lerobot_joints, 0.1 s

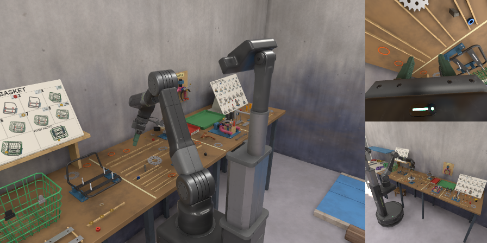R joints 18 41 69 23 68 -75, 614 -157 140, 18 33 -93, -76 65 8, 55. Torso joints 445. Base. Camera -478 690 812, 61 -70 -38, -76 -65 -1
{"j1.pos": 18.0, "j2.pos": 41.1, "j3.pos": 68.8, "j4.pos": 23.4, "j5.pos": 67.6, "j6.pos": -75.0, "grip.pos": 50, "t1.pos": 444.8, "forward.pos": 0.0, "left.pos": 0.0, "turn_left.pos": 0.0}

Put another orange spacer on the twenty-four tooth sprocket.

{"j1.pos": 14.5, "j2.pos": 47.1, "j3.pos": 61.4, "j4.pos": 27.4, "j5.pos": 70.3, "j6.pos": -82.3, "grip.pos": 44, "t1.pos": 444.8, "forward.pos": 0.0, "left.pos": 0.2, "turn_left.pos": 0.0}
